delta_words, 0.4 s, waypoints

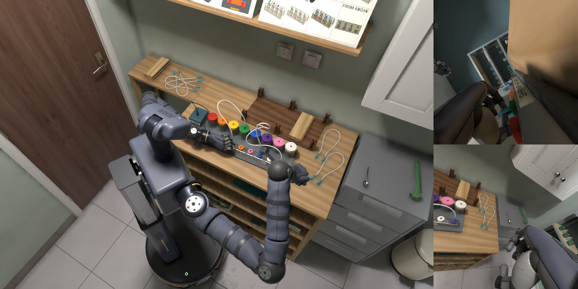R 258 977 519, 0 100 1, 86 0 51, 15, tips 17 26 106, 17 68 107, 6 44 74, -10 41 66, -21 39 59. L 60 1266 926, 90 20 39, -41 3 91, 0, tips 15 -37 105, 18 -58 108, 6 -45 63, -10 -43 56, -22 -42 51. Base. Camera 2204, -2 81 58, 100 3 0

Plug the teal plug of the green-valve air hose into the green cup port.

R right 2 away 3 tipaway 0 open 1t500500500i500500500m500500500r500500499l500500499 L left 1 up 1 near 1 tipaway 0t500501500i501500500m500500500r500501500l500500500 B500500500
